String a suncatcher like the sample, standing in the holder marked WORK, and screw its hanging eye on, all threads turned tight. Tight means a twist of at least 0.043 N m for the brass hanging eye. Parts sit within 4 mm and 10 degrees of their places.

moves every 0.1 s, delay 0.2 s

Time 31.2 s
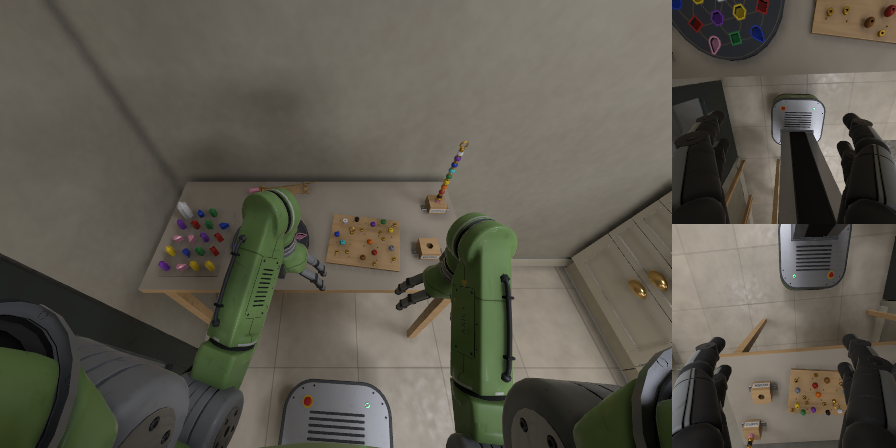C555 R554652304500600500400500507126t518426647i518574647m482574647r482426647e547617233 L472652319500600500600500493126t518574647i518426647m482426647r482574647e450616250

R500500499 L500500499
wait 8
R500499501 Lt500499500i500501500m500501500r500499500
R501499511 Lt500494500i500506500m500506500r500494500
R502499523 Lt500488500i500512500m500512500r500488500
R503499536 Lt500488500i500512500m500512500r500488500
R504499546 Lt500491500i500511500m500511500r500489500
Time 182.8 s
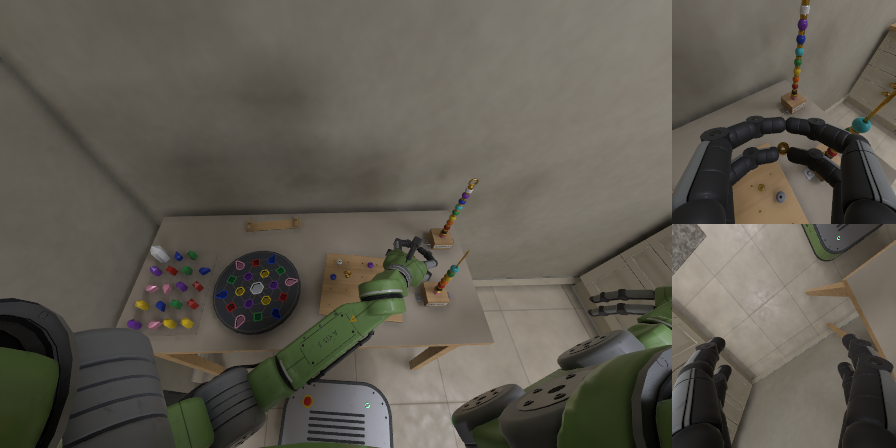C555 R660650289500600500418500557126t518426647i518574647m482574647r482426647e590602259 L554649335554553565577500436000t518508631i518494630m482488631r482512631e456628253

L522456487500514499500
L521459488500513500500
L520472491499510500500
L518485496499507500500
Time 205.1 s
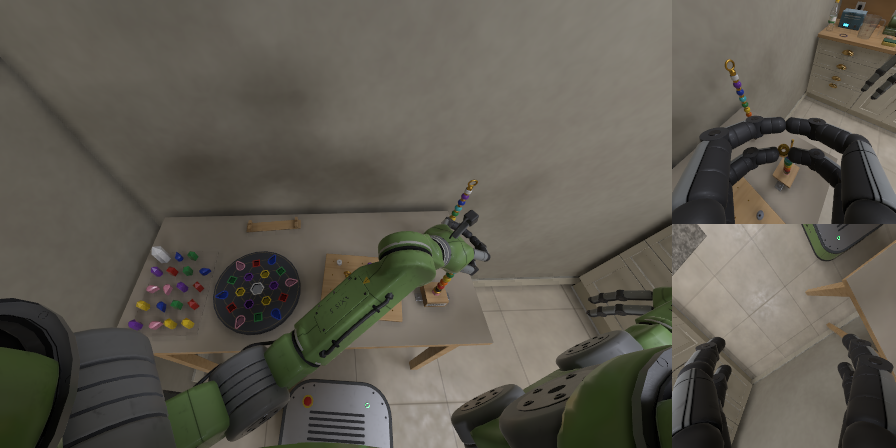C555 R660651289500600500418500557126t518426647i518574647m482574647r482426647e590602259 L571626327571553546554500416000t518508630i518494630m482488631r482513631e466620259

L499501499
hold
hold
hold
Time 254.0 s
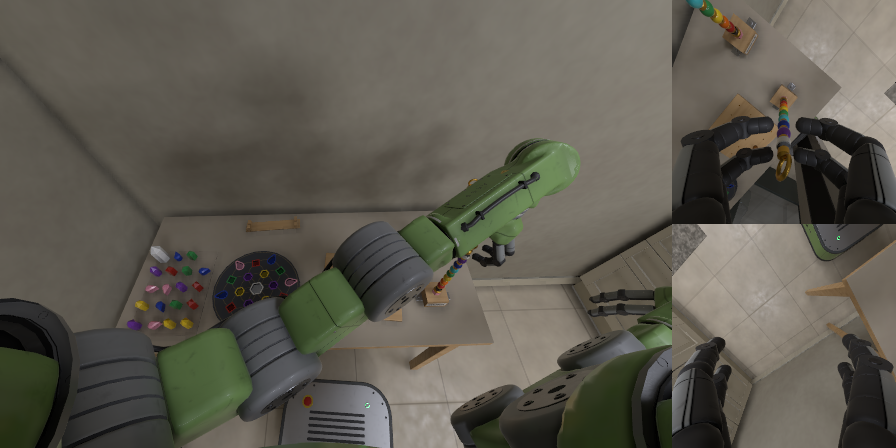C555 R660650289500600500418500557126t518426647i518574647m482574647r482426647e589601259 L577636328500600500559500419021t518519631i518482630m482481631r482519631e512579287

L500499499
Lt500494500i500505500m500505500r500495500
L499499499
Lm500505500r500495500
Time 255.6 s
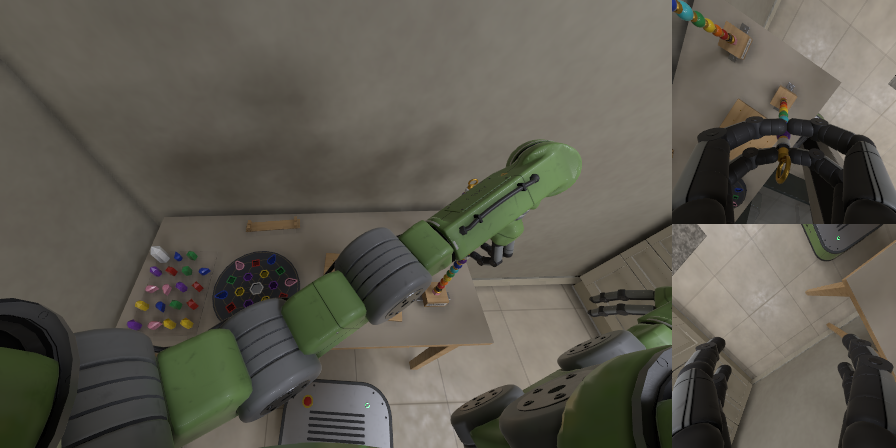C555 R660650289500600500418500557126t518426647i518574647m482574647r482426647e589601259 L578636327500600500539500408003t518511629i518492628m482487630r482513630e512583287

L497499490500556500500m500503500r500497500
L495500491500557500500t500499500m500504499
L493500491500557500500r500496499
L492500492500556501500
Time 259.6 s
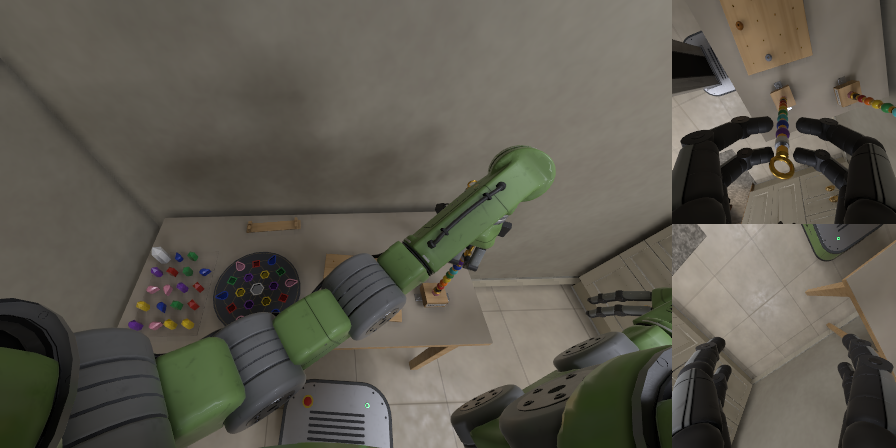C555 R660652289500600500418500557126t518426647i518574647m482574647r482426647e589604259 L570637326500600501519499598022t518519631i518481631m482482630r482518631e506596285

L503499491500441500500
L504499492500441500500
L505499493499441500500
L506499495500440499500e506490499
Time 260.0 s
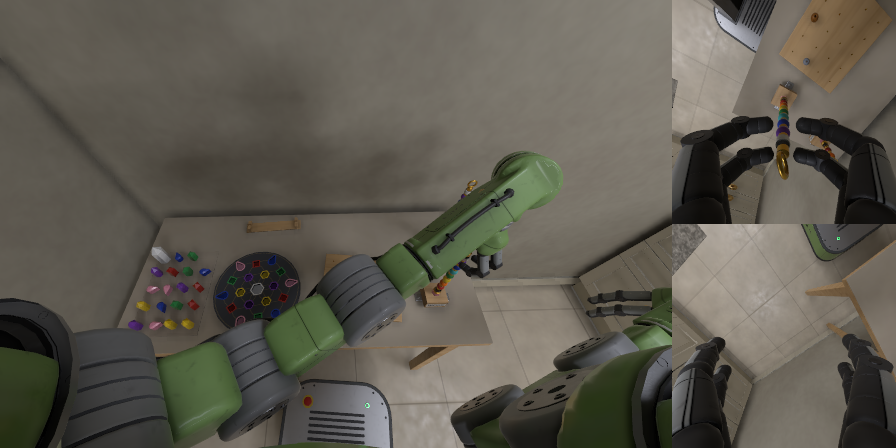C555 R660652289500600500418500557126t518426647i518574647m482574647r482426647e589604259 L571637323500600501435500576022t518519631i518481631m482482630r482518631e506590283

L507499497500440499500e507496501
L507499498500441499500e509497502
L508498500500441500500e508495503
L507499502500440500500e508494505
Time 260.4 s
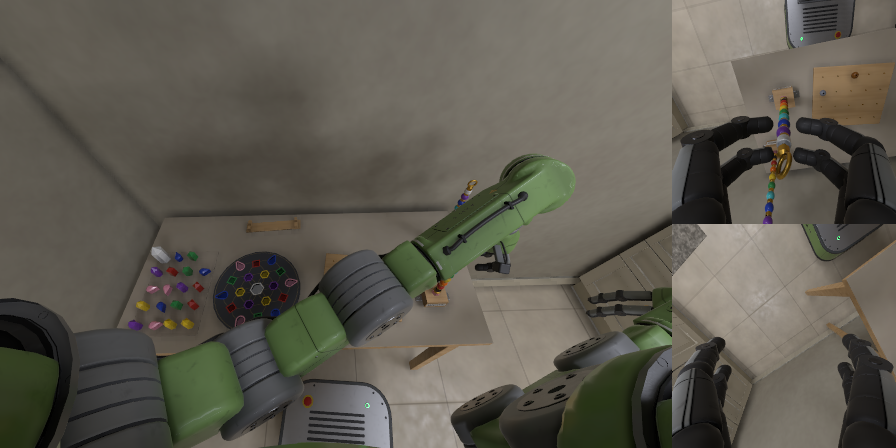C555 R660651289500600500418500557126t518426647i518574647m482574647r482426647e589603259 L574637321500600500400500496022t518519631i518481631m482482630r482518631e508587283

Re502499501 L505499505500440499500e508497506
L504499506500441499500e505497506
Re502499501 L502499507500441499500e506496506
Re502498501 L500499507500440499500e504497506
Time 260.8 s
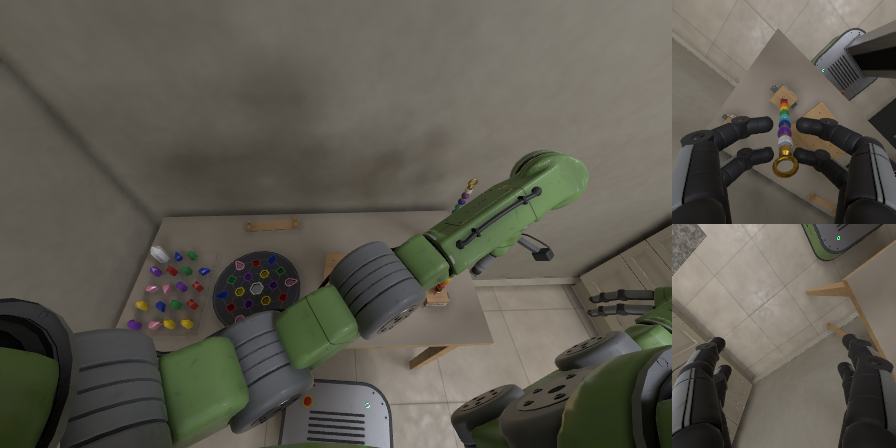C555 R660650289500600500418500557126t518426647i518574647m482574647r482426647e589602259 L577636323500600500440500420022t518519631i518481631m482482630r482518631e511584285

Re502498501 L498499507500440499500e503499506
L497499507500441500500e501496505
L495499507500441500500e500497505
L495499505500453500500e499499503
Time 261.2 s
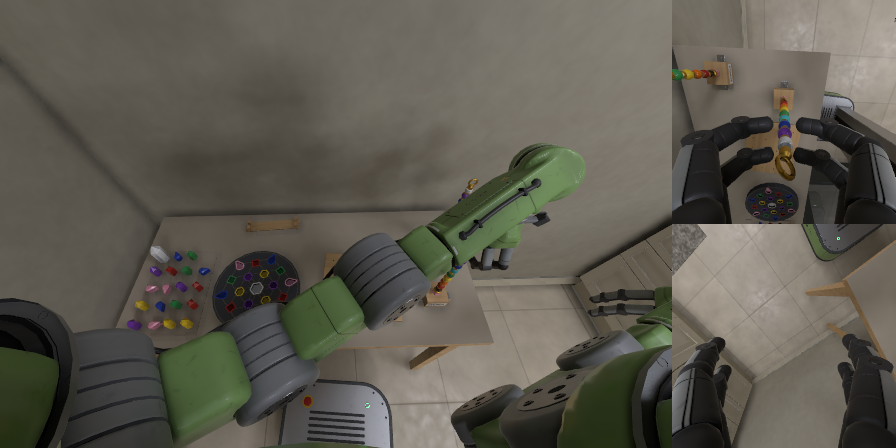C555 R660650289500600500418500557126t518426647i518574647m482574647r482426647e589602259 L578636326500600500515500401022t518519631i518481631m482482630r482518631e512583286

L496499502500477500500
hold
hold
hold
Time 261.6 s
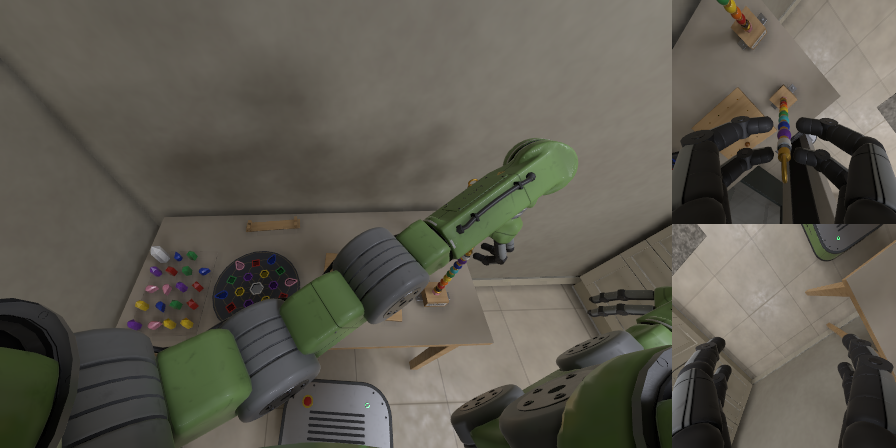C555 R660650289500600500418500557126t518426647i518574647m482574647r482426647e589602259 L577636329500600500571500430022t518519631i518481631m482482630r482518631e512582288

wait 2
L498499497
hold
L498500498
hold
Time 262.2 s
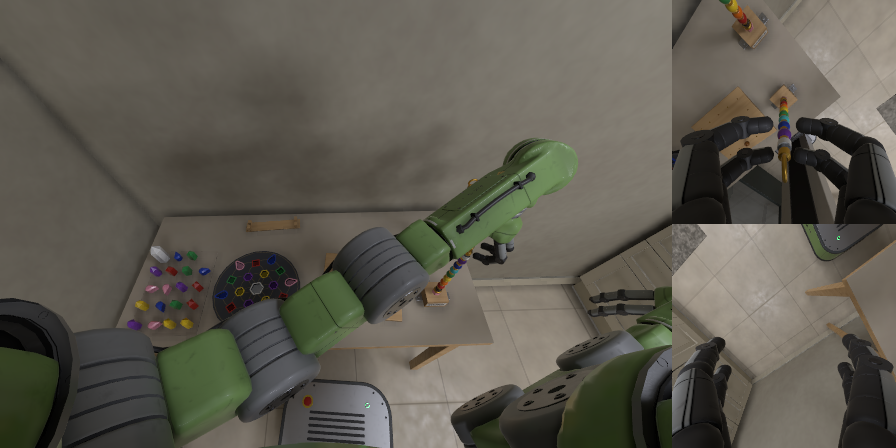C555 R660650289500600500418500557126t518426647i518574647m482574647r482426647e589602259 L577636328500600500571500430022t518519631i518481631m482482630r482518631e511583287

hold
hold
L499499499t500496500i500503500m500503500r500497500
Lt500494500i500505500m500505500r500495500
L499499499i500505500
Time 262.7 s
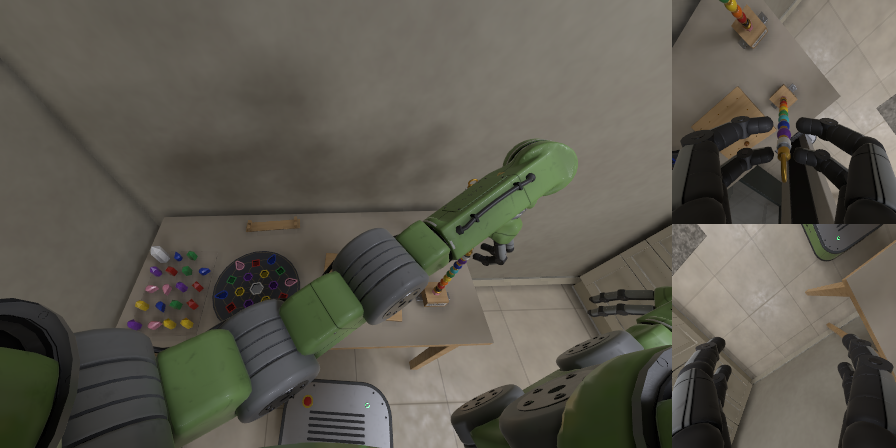C555 R660650289500600500418500557126t518426647i518574647m482574647r482426647e589602259 L577636328500600500571500430022t518519631i518481631m482482630r482518631e511583288

Lt500496500i500505500m500505500r500495500
Lt500497500i500504500
Lt500501499i500503498m500503498r500497498
Lt500499497i500506496m500507496r500493496
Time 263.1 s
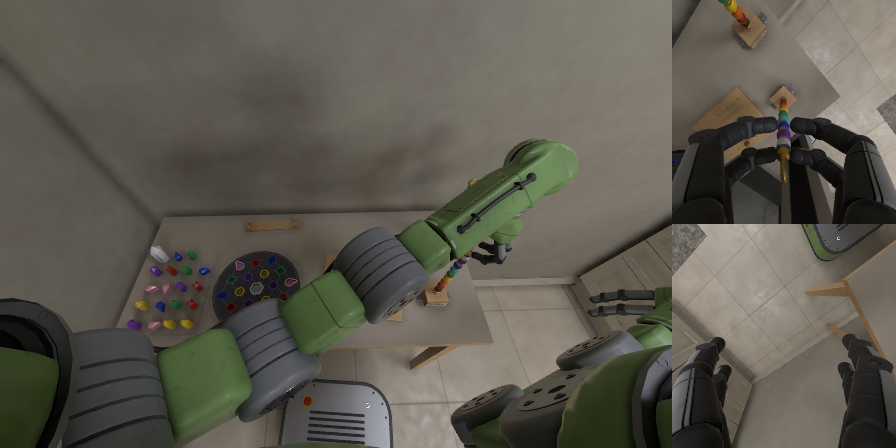C555 R660650289500600500418500557126t518426647i518574647m482574647r482426647e589602259 L577636329500600500571500430008t518512631i518488631m482486631r482514631e512582288

Lt500496496i500509494m500511493r500489493
hold
hold
L498498498501502500500t500499500i500501500m500509495r500491495
L499498496501515500500t500502501i500498502m500506497r500494497
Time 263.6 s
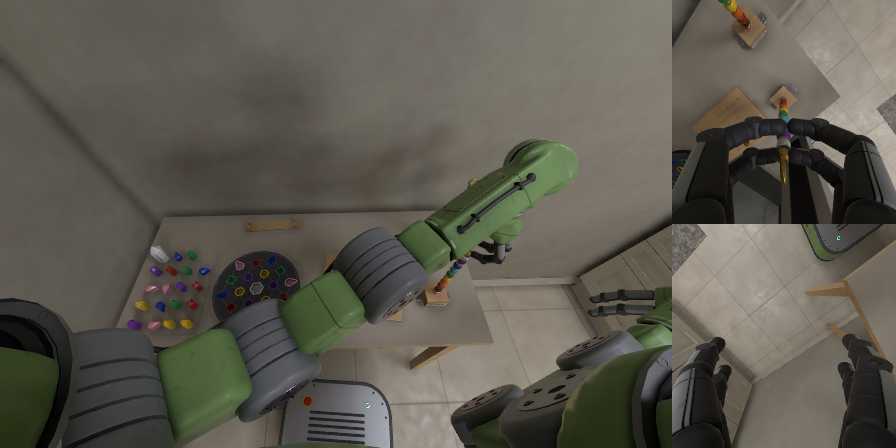C555 R660650289500600500418500557126t518426647i518574647m482574647r482426647e589602259 L577636329500600500571500430000t518509627i518495626m482488630r482512629e512583288

L501498494500531500500t500505503i500493504m500501500r500499500
L501498493500545500500t500502503i500494504m500501501r500499501
L501499491500553500500m500502501
L499500490500557500500i500498502r500497500
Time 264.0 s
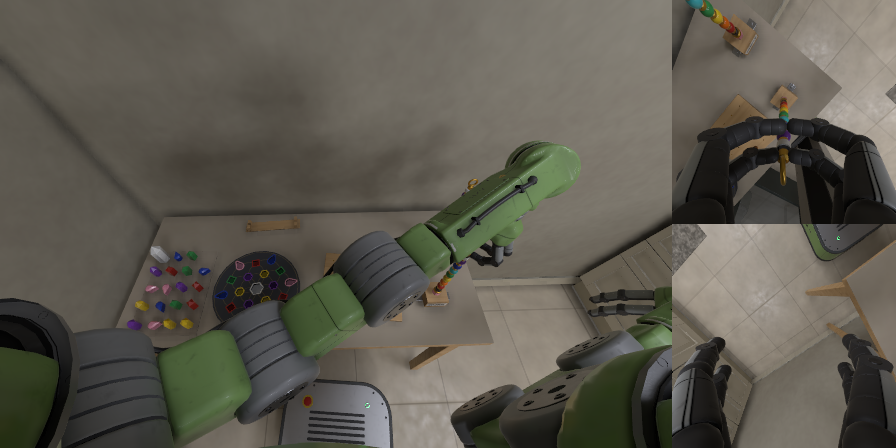C555 R660650289500600500418500557126t518426647i518574647m482574647r482426647e589602259 L578636327500600500545500411004t518512629i518492628m482487630r482513630e512584287

L497499490500558500500m500503499
L495500490500558500500m500504499
L494500491500557500500r500496499
L492500493500557501500m500504498
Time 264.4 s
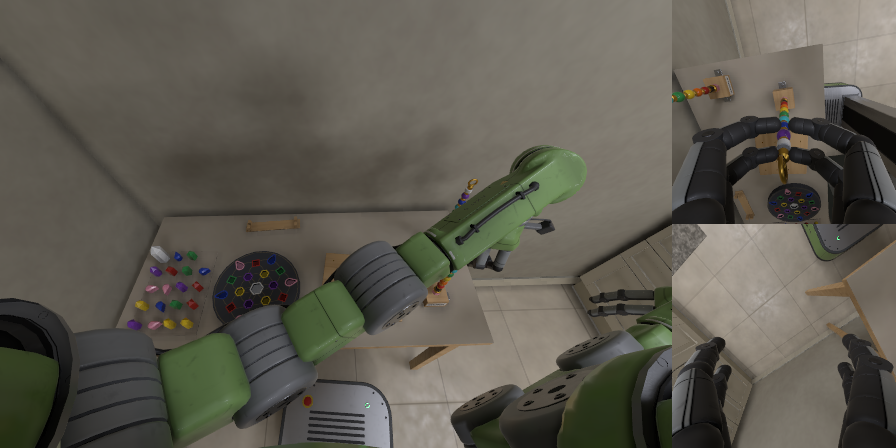C555 R660650289500600500418500557126t518426647i518574647m482574647r482426647e589602259 L578636324501600500463501407006t518511631i518489631m482487632r482513632e512590285

L491500494500557501500m500504498
L490500496500558500500m500505498r500495498
L490500497500558500500
L490499499500557501500m500505497e496502500
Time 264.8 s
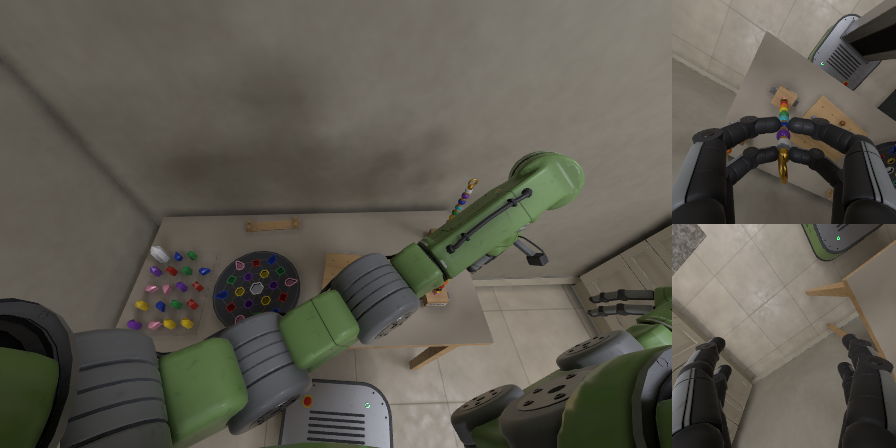C555 R660650289500600500418500557126t518426647i518574647m482574647r482426647e589602259 L576636321500600500409500458006t518511631i518489631m482487632r482513632e510593284

L490499501501557501500r500495498
L491500503500557500500
L492500504500558500500m500506497r500494497
L493499506500558500500
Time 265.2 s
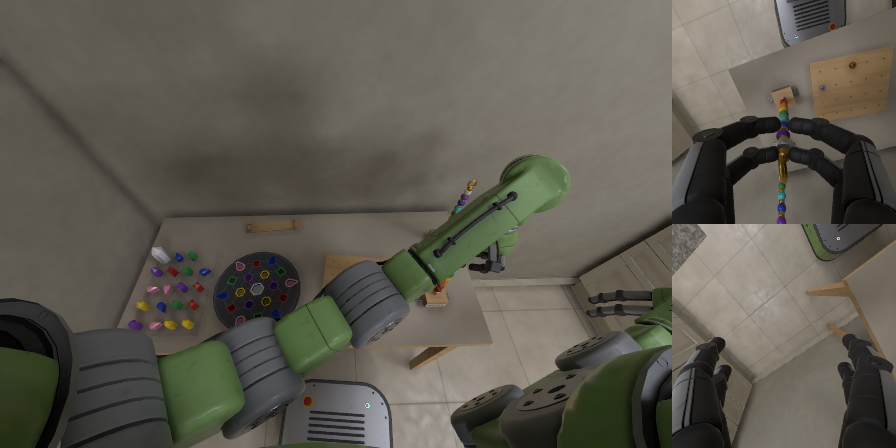C555 R660652289500600500418500557126t518426647i518574647m482574647r482426647e589603259 L572638322500600501409500542006t518511631i518489631m482488632r482513632e508598283

L495499507501557501500m500506497
L497499507501557501500r500494497
L498499507500557500500r500493497
L500499507500558500500
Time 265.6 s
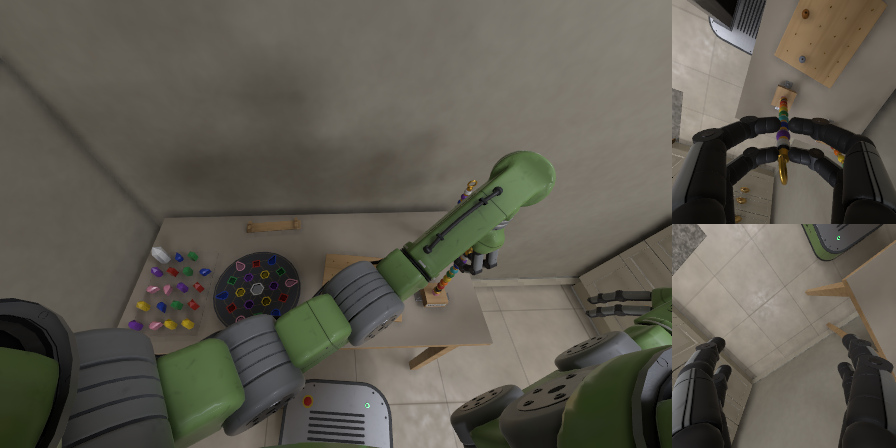C555 R660652289500600500418500557126t518426647i518574647m482574647r482426647e589603259 L570638325500600501484499599006t518511631i518489631m482488631r482512631e508602286

L502499506501558500500m500507496
L504499505501557500500r500493496
L504499504500557500500
L505498503500557500500
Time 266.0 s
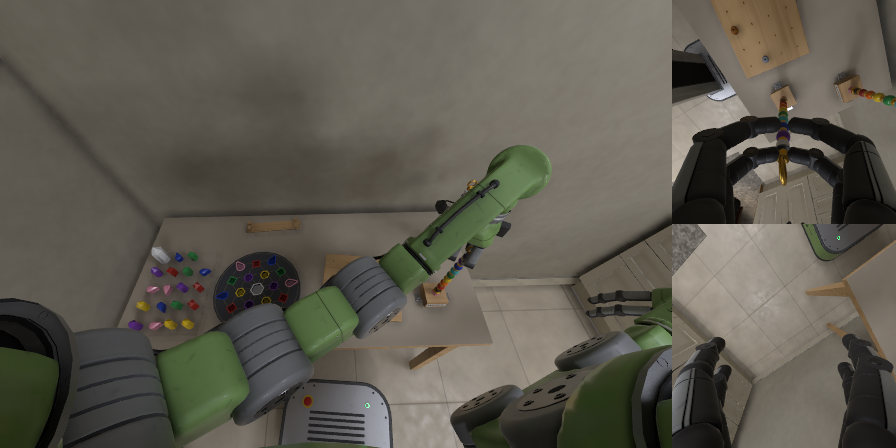C555 R660652289500600500418500557126t518426647i518574647m482574647r482426647e589603259 L571638328500600500565500576006t518511631i518489631m482488631r482512631e510602289

L506498501501556500500
L506498499501550500500m500507496
L504498498500539500500t500503500i500497500m500504497r500496497
L501498498500522499500t500507500i500492500m500499497r500502497
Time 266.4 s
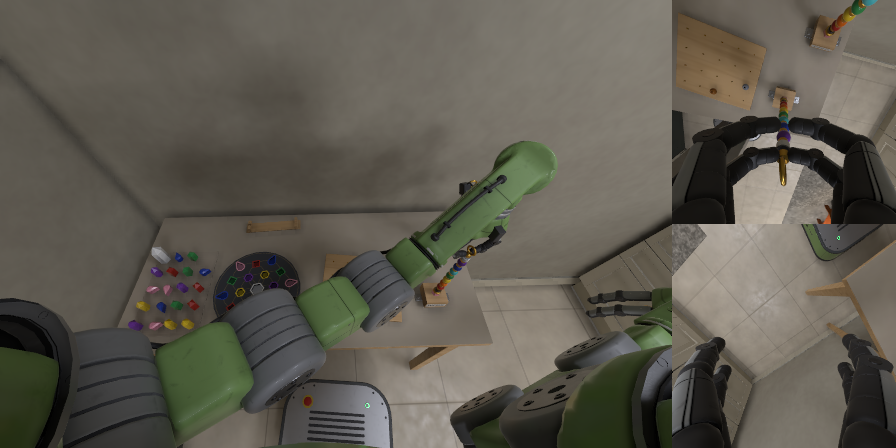C555 R660652289500600500418500557126t518426647i518574647m482574647r482426647e589603259 L574638330500600500600500503006t518511631i518489631m482488631r482512631e513600290

L499498498500508499500i500493500m500498497r500503497
Lm500497497r500504498
Lm500497499r500503499e498492498
Lm500496501r500504502
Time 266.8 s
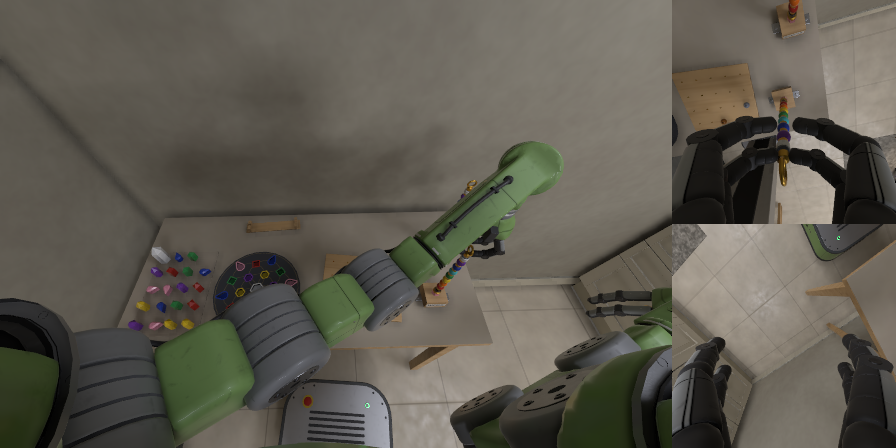C555 R660652289500600500418500557126t518426647i518574647m482574647r482426647e589603259 L575638330500600500597500474019t518518631i518483631m482486628r482514628e513600290

L498499499501497500500m500497503
L496499499500484500500r500502502
L493499498500470500500
L491499498500458500500m500499501
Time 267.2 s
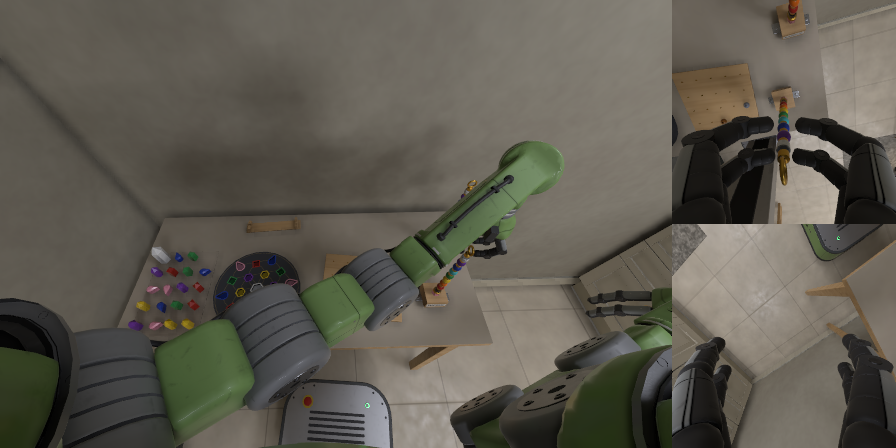C555 R660652289500600500418500557126t518426647i518574647m482574647r482426647e589603259 L575637330500600501598500479021t518518631i518482631m482482630r482518630e513600290

L490499497500450500500
L490499495500447500500
L491499494500446499500
L492499493500446500500
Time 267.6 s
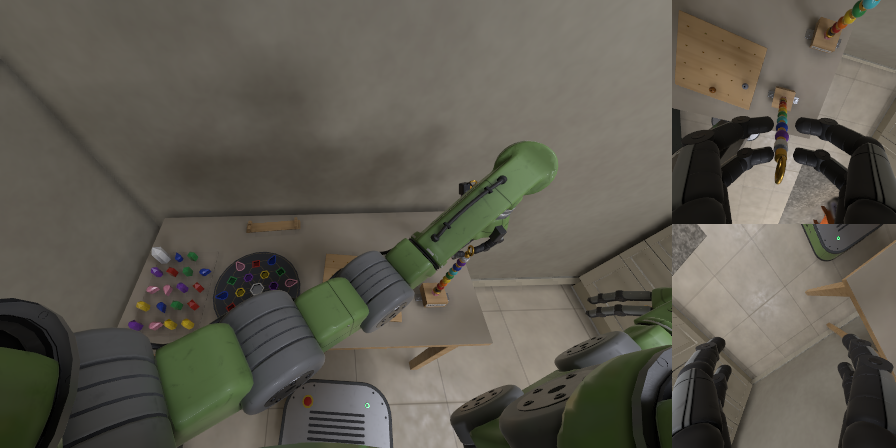C555 R660652289500600500418500557126t518426647i518574647m482574647r482426647e589603259 L572637330500600500590500543021t518518631i518482631m482482631r482518630e511602289

L493499492499446500500
L496499490499447500500
L497500490500447500500
L499499491500447500500
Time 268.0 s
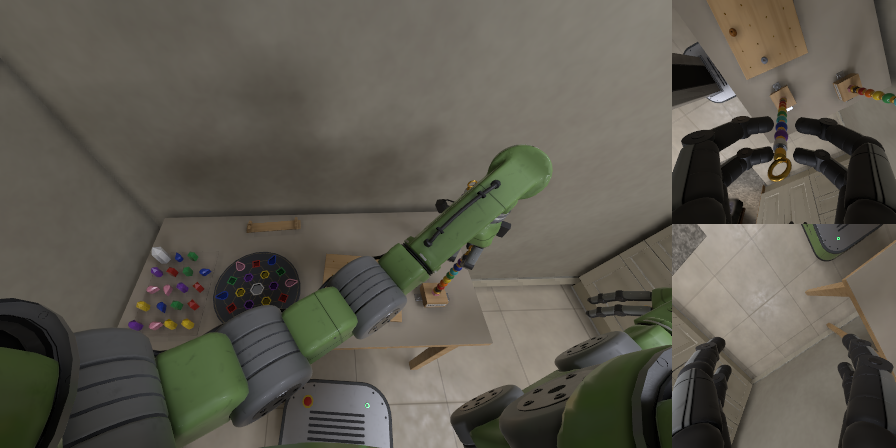C555 R660652289500600500418500557126t518426647i518574647m482574647r482426647e589603259 L570637327501600500531500595021t518518631i518482631m482481631r482518630e508601287

L500499491500447500500
L502499491500446500500
L503499492500446499500
L505499494500447499500
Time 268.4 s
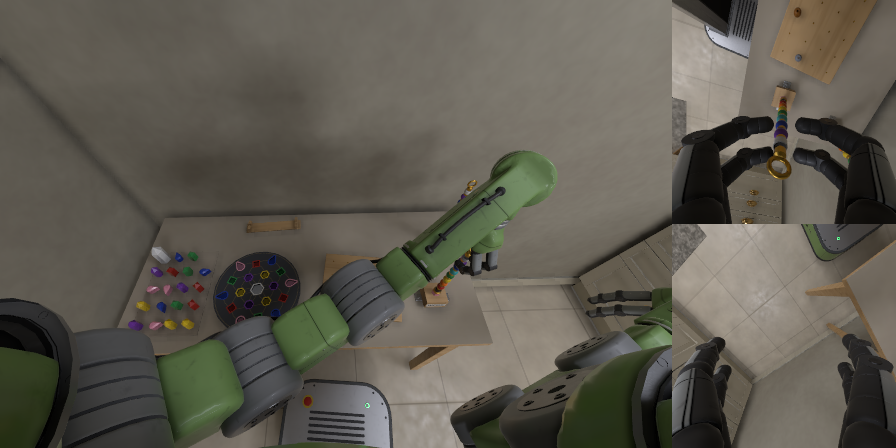C555 R660652289500600500418500557126t518426647i518574647m482574647r482426647e589603259 L570637323500600501453499588021t518518631i518482631m482481631r482518630e507597284

L506499495499447499500
L506499496499447499500
L506499497500448500500
L506499499500454500500
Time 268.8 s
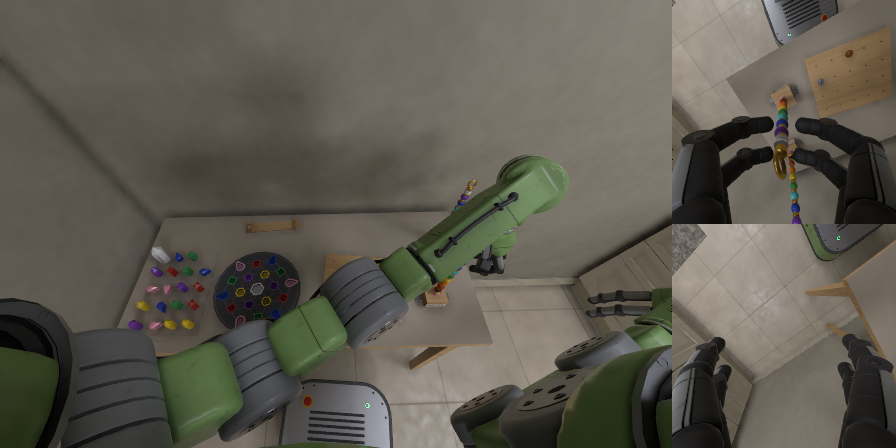C555 R660652289500600500418500557126t518426647i518574647m482574647r482426647e589603259 L573638321500600500404500527021t518518631i518482631m482481631r482518630e507592283

L505498500500462499500
L501499500500478499500e503498501
L499499499
L498500499500499500500
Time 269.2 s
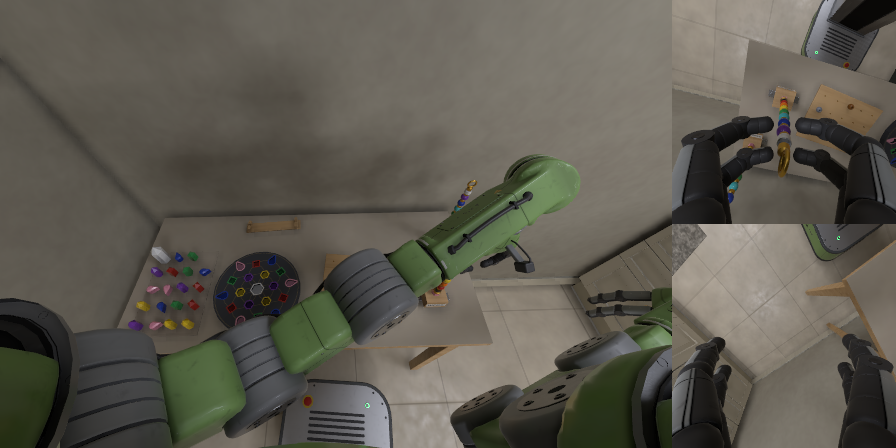C555 R660652289500600500418500557126t518426647i518574647m482574647r482426647e589603259 L575638321500600500405500469021t518518631i518482631m482481631r482518630e509587283

hold
hold
L499499496
L500499494t500497500i500503500m500503500r500498501
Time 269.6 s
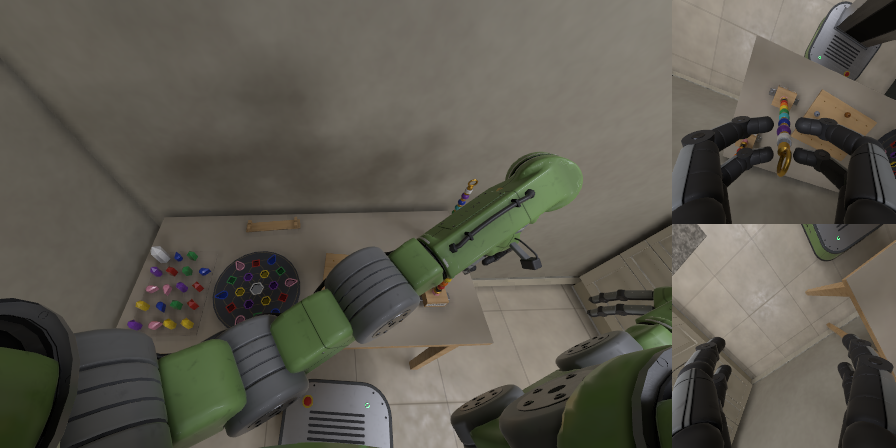C555 R660651289500600500418500557126t518426647i518574647m482574647r482426647e589602259 L575637321500600500407500462021t518518631i518482631m482481631r482518630e509587283

Lt500495500i500505500m500505500r500496501
Lt500495500i500505500m500506500r500495500
Lt500496500i500505500m500506500r500495500
Lt500497500r500496500
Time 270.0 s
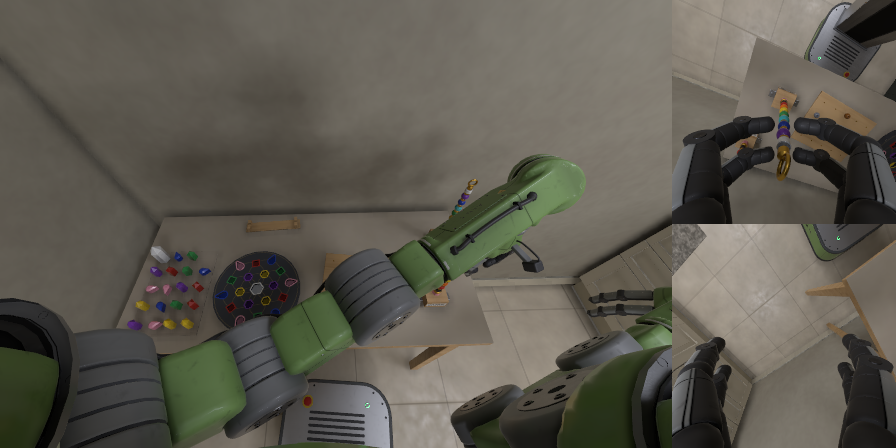C555 R660651289500600500418500557126t518426647i518574647m482574647r482426647e589602259 L576637320500600500407500462014t518515631i518485631m482484631r482516631e509587282

Lt500501499i500502498m500502498r500498498
Lt500499498i500505497m500506496r500494496
Lt500497497i500508495m500510494r500490494
Lt500495497i500509495m500511494r500489494
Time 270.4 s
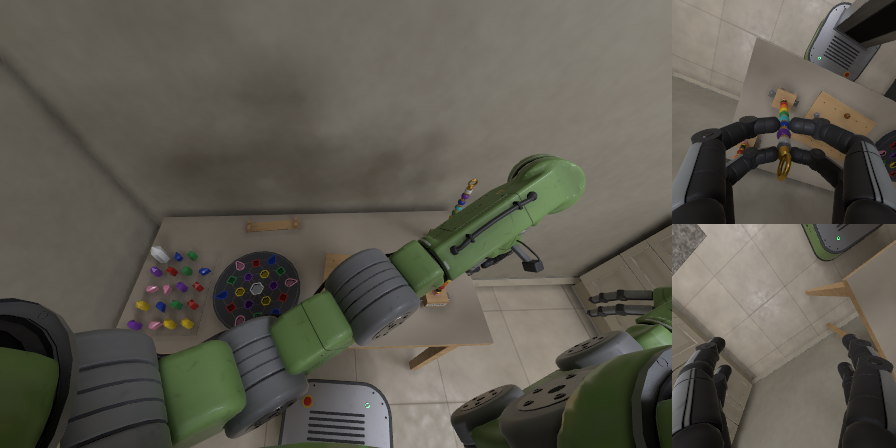C555 R660651289500600500418500557126t518426647i518574647m482574647r482426647e589602259 L576637320500600500407500463008t518513630i518489629m482487631r482513630e509587282

Lm500511494r500489494
L498498498500503500500t500499499i500502499m500510494r500490495
L496498498500516500500t500502501i500498502m500506497r500494497
L494498499501531500500t500502503i500493505m500501501r500498501
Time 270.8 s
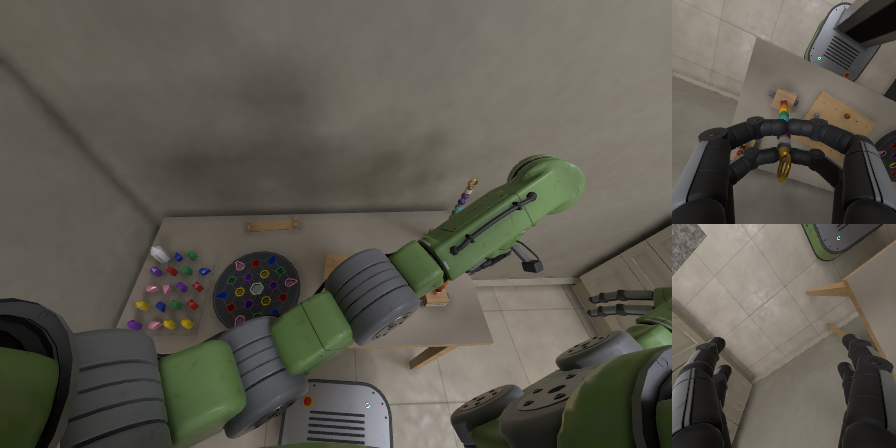C555 R660651289500600500418500557126t518426647i518574647m482574647r482426647e589602259 L576637320500600500407500463000t518509627i518496626m482488630r482512630e509587282

L491499500501544500500
L489499500500552500500
L489499502500556501500m500502499
L491500504500557501500r500496499
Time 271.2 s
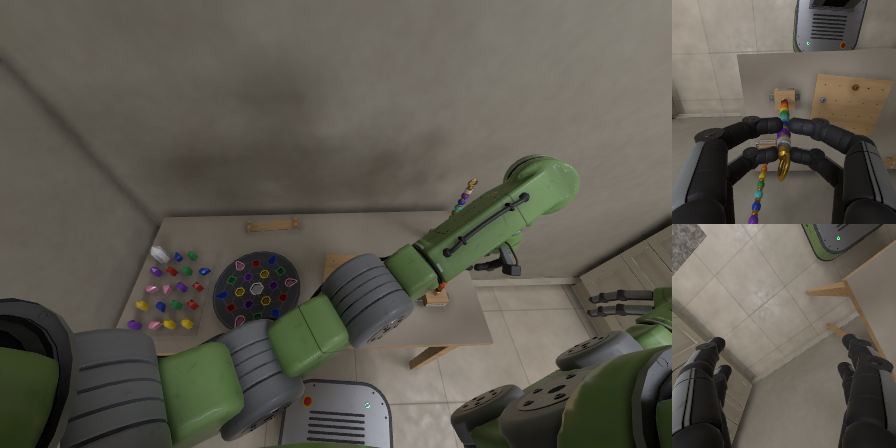C555 R660651289500600500418500557126t518426647i518574647m482574647r482426647e589602259 L573637320501600500401501514005t518511630i518490630m482487632r482513631e508590282

L493500505500557500500m500503498
L493500507500557500500m500504498
L494500508501557500500r500496498
L496499508501557500500e503501506
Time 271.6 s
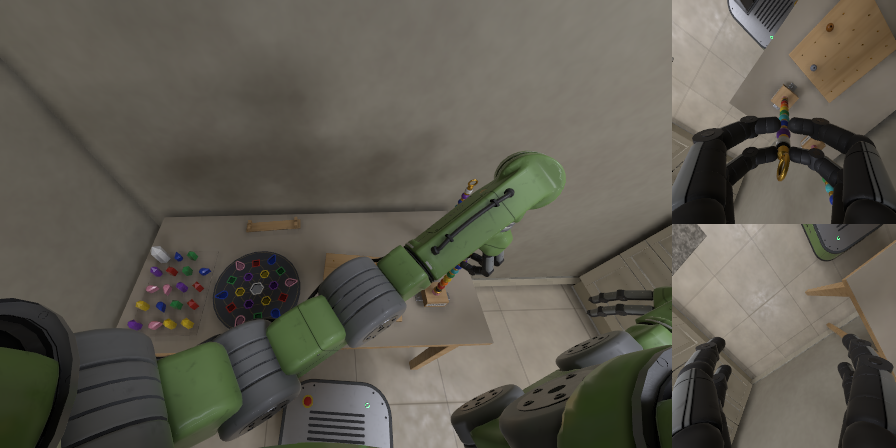C555 R660651289500600500418500557126t518426647i518574647m482574647r482426647e589602259 L570637323500600500455500589006t518511630i518489631m482487632r482513632e506595284

L499499507500557501500m500505498r500495498e503496506
L500499507500557501500m500505497r500495498
L502499507500557500500
L504499506501557499500m500506497r500495497
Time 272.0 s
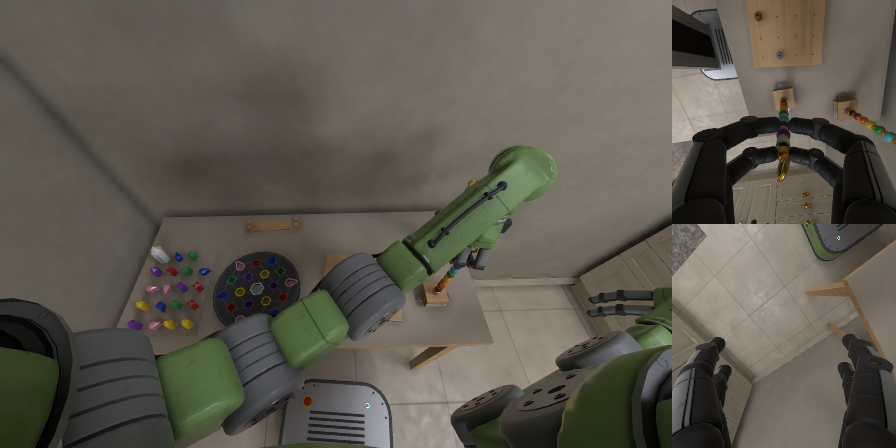C555 R660651289500600500418500557126t518426647i518574647m482574647r482426647e589602259 L570637327500600500528500596006t518511630i518489631m482487631r482512631e507595286

L505499504501557499500
L505499502500557500500m500506497
L506499501500557500500m500507497r500494497
L507499500501554500500
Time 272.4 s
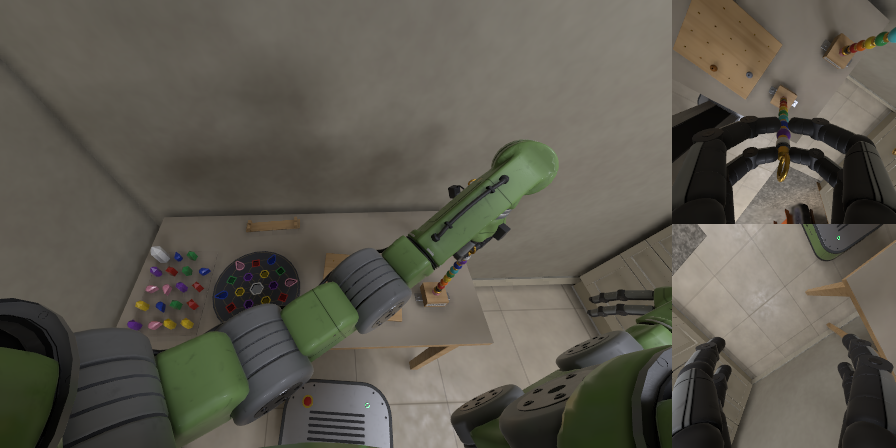C555 R660651289500600500418500557126t518426647i518574647m482574647r482426647e589602259 L572637329500600500591500542006t518511630i518489631m482487631r482512631e510597288

L504499499501538500500
L501499498500522499500
L500498497500514499500m500507496
L500499497500512500500m500508496r500493497
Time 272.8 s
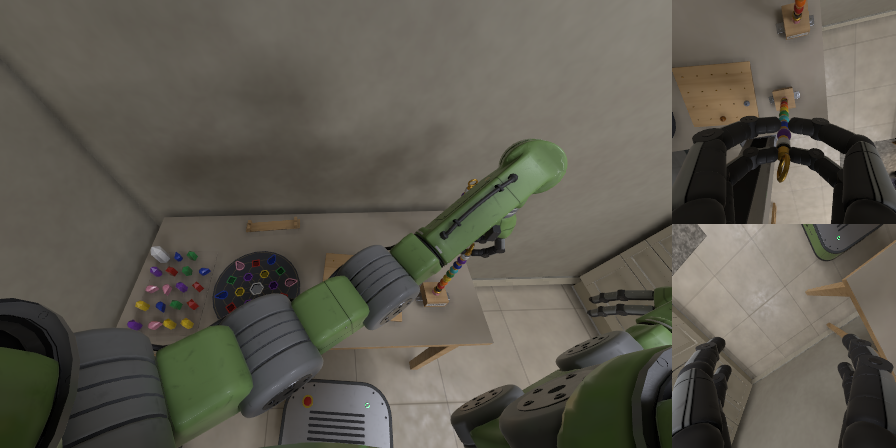C555 R660651289500600500418500557126t518426647i518574647m482574647r482426647e589602259 L575637330500600500596500473006t518511630i518489631m482487631r482512631e512597289

L501499498500512500500
L500498498500511500500t500504500i500496500m500503496r500498497
Lt500507500i500492500m500499497r500502497
L498498498500502500500t500507500i500493500m500498497r500503497
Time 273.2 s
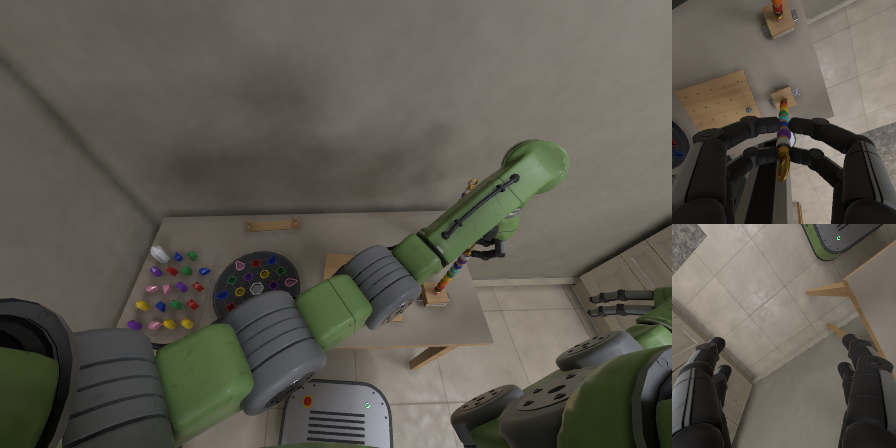C555 R660651289500600500418500557126t518426647i518574647m482574647r482426647e589602259 L576637330500600500590500457007t518512630i518489631m482488631r482512631e514598290

Lm500497498r500503498
Lm500497499r500503499
Lm500497501r500503501
L497500499500495500500m500497502r500503502
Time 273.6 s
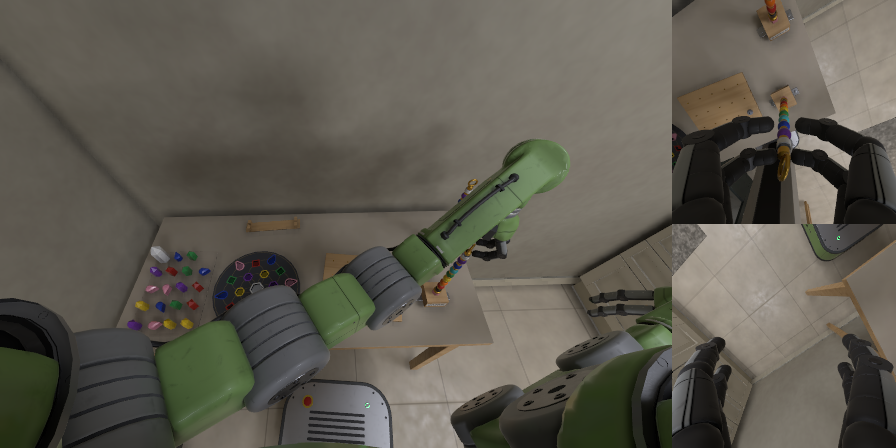C555 R660651289500600500418500557126t518426647i518574647m482574647r482426647e589602259 L576636329500600500589500455021t518518630i518482631m482485628r482516628e514598290

L496500500500481500500
L493500500500466500500
L491499499501454499500m500499501
L490498498501448499500
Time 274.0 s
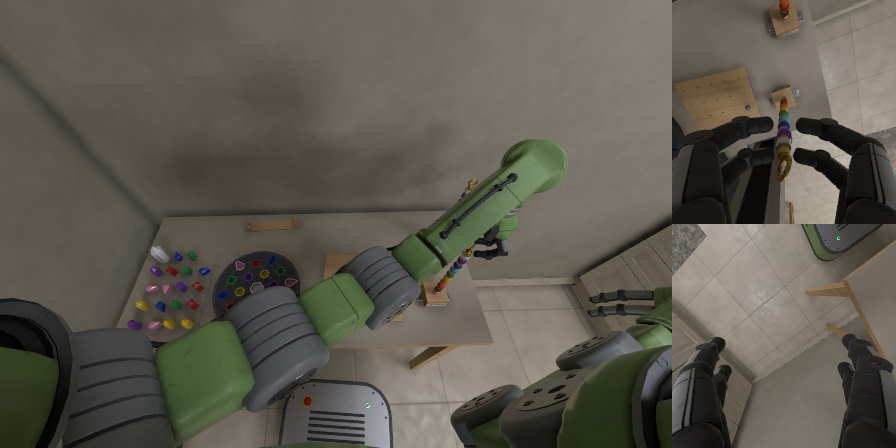C555 R660651289500600500418500557126t518426647i518574647m482574647r482426647e589602259 L575637330500600500596500473021t518519630i518482631m482482630r482518630e513598290

L490498496500447500500
L491499495499448500500
L492499494499446500500e495501497
L493499493500444500500
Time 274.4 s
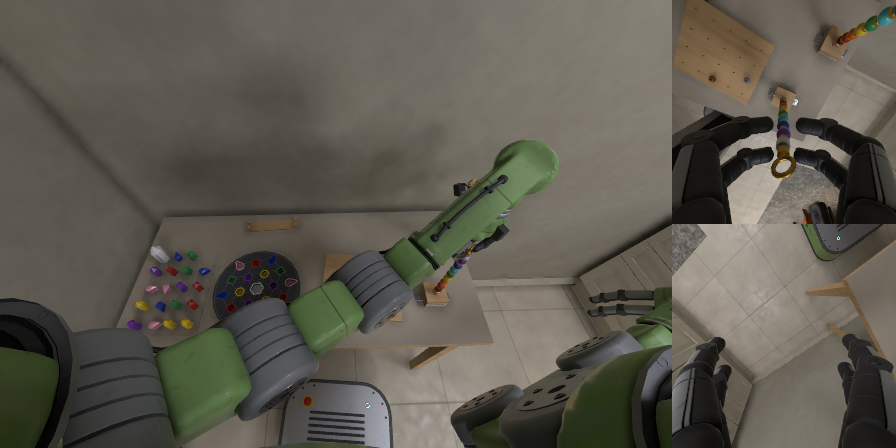C555 R660651289500600500418500557126t518426647i518574647m482574647r482426647e589602259 L572636329500600500583499555021t518519630i518482631m482482630r482519630e510600289

L494499491500444500500
L495500490500444500500
L498499490500444500500
L500499490499444500500
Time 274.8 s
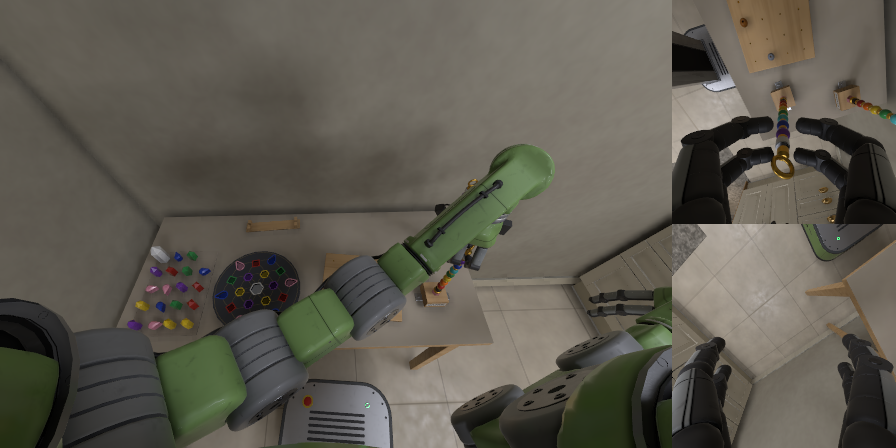C555 R660651289500600500418500557126t518426647i518574647m482574647r482426647e589602259 L569637326500600501514499599021t518519630i518482631m482482630r482519630e507599286

L501499491499444500500
L503499492500443500500
L505499493500443500500
L506499494500444499500
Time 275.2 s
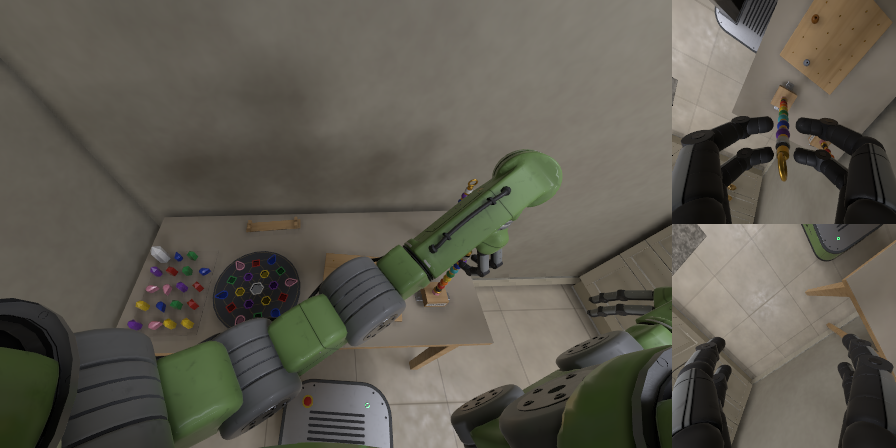C555 R660651289500600500418500557126t518426647i518574647m482574647r482426647e589602259 L570637323500600500435500576021t518519630i518482631m482482630r482519630e507594283

L506499495500444499500
L507499497500444500500
L507499499500444500500e506487502
L507498501500444499500e506494503
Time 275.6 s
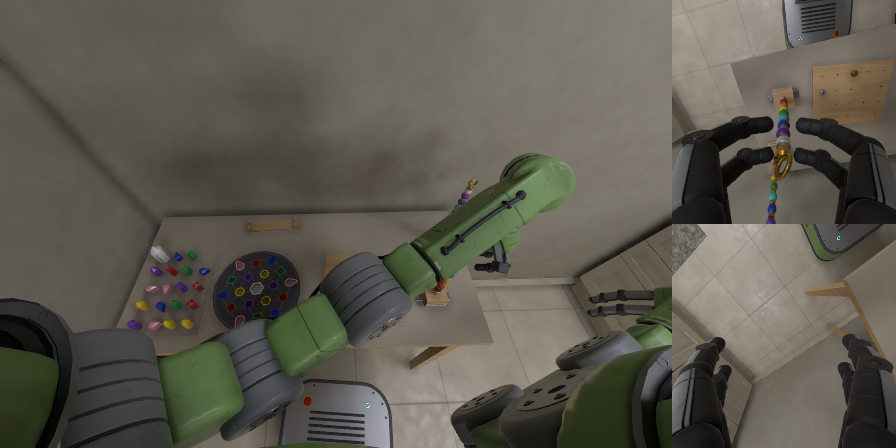C555 R660651289500600500418500557126t518426647i518574647m482574647r482426647e589602259 L573637321500600500401500511021t518519630i518482631m482482630r482519630e507590283

L506499503500444499500e506496504
Re502499501 L505499505500444500500e507496505
L503499505500444500500e506495505
L502499506501444499500e504495504
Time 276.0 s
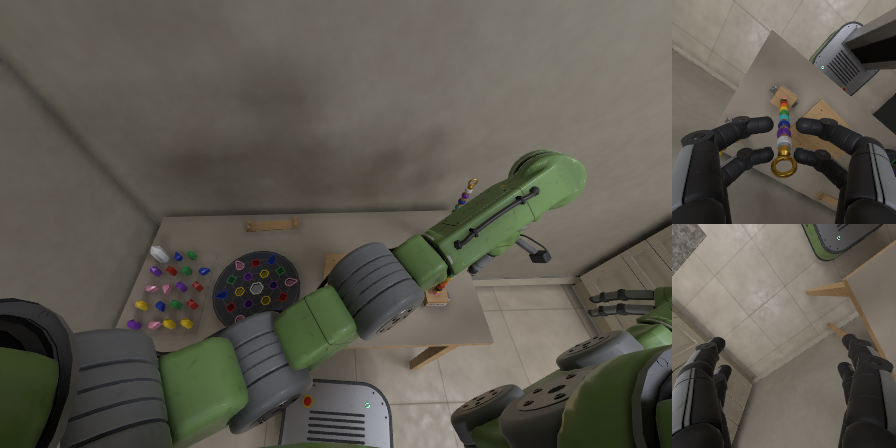C555 R660650289500600500418500557126t518426647i518574647m482574647r482426647e589602259 L577636323500600500433500426021t518519630i518482631m482482630r482519630e511584284

Re502499501 L500499507501443499500e504497505
Re502498501 L499499507500443499500e503499506
L497499507500444499500e501498505
Re502503501 L495499506500445500500e501498505
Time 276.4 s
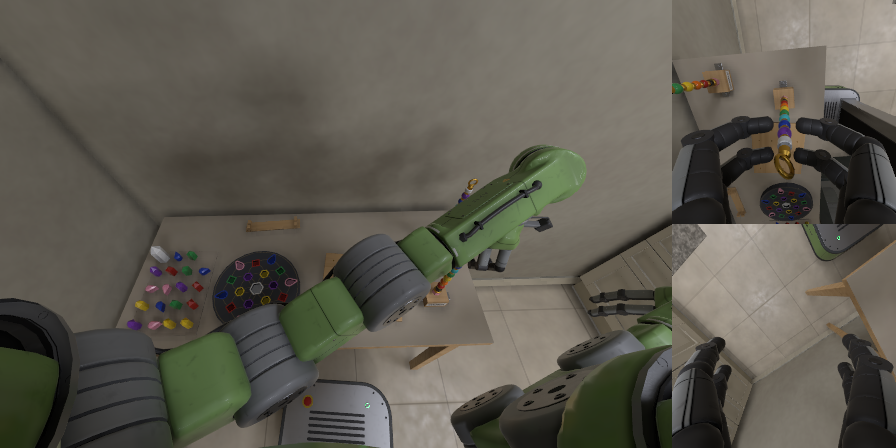C555 R660650289500600500418500557126t518426647i518574647m482574647r482426647e589601259 L578636326500600500512500401021t518519630i518482631m482482630r482519630e512583286

L494499505500452500500e499496503
L495499503500462500500e498497502
L496498501501478500500e499499501
L497500499500492500500e500501501
